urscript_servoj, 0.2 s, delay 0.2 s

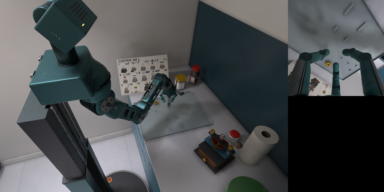R joints -42 29 89 -16 -82 -157, 479 315 125, -1 0 -100, -96 -28 1, 41, tips 0 -29 153, 25 14 152, -25 15 152. Torso joints 810. Base. Camera 181 -501 991, 11 72 -68, 98 -19 -4
servoj([-0.7261, 0.5102, 1.5502, -0.2822, -1.4236, -2.7469])
rq_move(184)
set_thumb([0.000, -0.029, 0.153])
set_index([0.025, 0.014, 0.152])
set_middle([-0.025, 0.015, 0.152])
set_torso([0.810])
set_base([0.000, 0.000, 0.0000])

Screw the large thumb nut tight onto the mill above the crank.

servoj([-0.8970, 0.5514, 1.3038, -0.3151, -1.2328, -2.6539])
rq_move(183)
set_index([0.026, 0.014, 0.152])
set_middle([-0.026, 0.014, 0.152])
set_base([0.000, 0.000, 0.0003])
